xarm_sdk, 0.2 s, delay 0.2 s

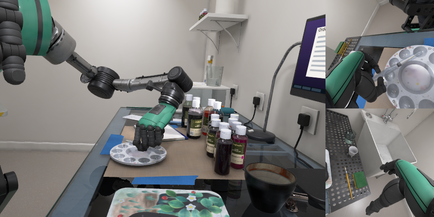R 542 16 1041, 0 0 -100, 100 0 0, 96, tips 15 -12 123, 21 106 124, 4 106 125, -13 107 122, -28 104 102. L 366 391 803, 0 -1 -100, -2 100 -1, 3, tips 17 -33 106, 18 -57 108, 6 -45 63, -10 -43 56, -22 -42 51. Camera 792 -30 1051, -66 73 -21, 73 68 5
right.set_servo_cartesian([542.1, 16.1, 1040.7, -180.0, 0.0, 90.0])
right.set_gripper_position(850)
right.move_thumb(14.9, -12.0, 123.1)
right.move_index(21.1, 105.6, 124.2)
right.move_middle(3.9, 106.3, 125.3)
right.move_ring(-12.6, 106.7, 121.6)
right.move_little(-28.2, 104.3, 102.2)
left.set_servo_cartesian([366.2, 391.3, 803.3, -179.6, 0.0, -178.6])
left.set_gripper_position(22)
left.move_thumb(17.4, -33.4, 106.5)
left.move_index(18.5, -57.2, 107.6)
left.move_middle(6.3, -44.8, 63.2)
left.move_ring(-9.7, -43.4, 55.6)
left.move_little(-22.1, -42.0, 51.1)

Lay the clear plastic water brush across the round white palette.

right.set_servo_cartesian([542.1, 16.1, 1040.7, -179.9, 0.0, 90.0])
left.set_servo_cartesian([332.2, 392.9, 797.7, -179.4, 0.0, -206.6])
left.set_gripper_position(0)
left.move_thumb(17.6, -38.4, 103.7)
left.move_index(19.4, -52.0, 105.3)
left.move_middle(6.3, -44.8, 63.1)
left.move_ring(-9.9, -42.8, 55.6)
left.move_little(-21.8, -42.1, 51.2)
